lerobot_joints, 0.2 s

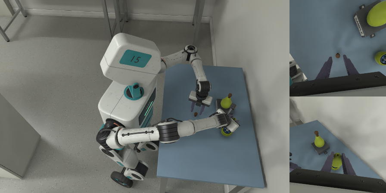R joints 120 -13 -136 64 -15 22 -26, 589 213 176, 34 62 -71, 88 -48 0, 31. L joints 76 62 -75 124 -94 95 152, 373 253 64, 0 0 -100, 100 2 0, 46. Torso joints 305. Base. Camera 422 -556 1294, -27 51 -81, 90 43 -3
{"right_j1.pos": 120.3, "right_j2.pos": -13.3, "right_j3.pos": -136.2, "right_j4.pos": 63.7, "right_j5.pos": -14.8, "right_j6.pos": 22.3, "right_j7.pos": -25.6, "right_grip.pos": 25, "left_j1.pos": 75.6, "left_j2.pos": 61.8, "left_j3.pos": -74.9, "left_j4.pos": 123.8, "left_j5.pos": -94.3, "left_j6.pos": 95.4, "left_j7.pos": 151.8, "left_grip.pos": 36, "t1.pos": 305.4, "forward.pos": 0.0, "left.pos": 0.0, "turn_left.pos": 0.0}

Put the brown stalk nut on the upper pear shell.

{"right_j1.pos": 119.9, "right_j2.pos": -13.3, "right_j3.pos": -136.4, "right_j4.pos": 64.1, "right_j5.pos": -15.0, "right_j6.pos": 21.4, "right_j7.pos": -25.6, "right_grip.pos": 0, "left_j1.pos": 75.0, "left_j2.pos": 62.0, "left_j3.pos": -75.2, "left_j4.pos": 123.6, "left_j5.pos": -95.0, "left_j6.pos": 94.9, "left_j7.pos": 151.4, "left_grip.pos": 36, "t1.pos": 305.3, "forward.pos": 0.1, "left.pos": 0.0, "turn_left.pos": 0.0}
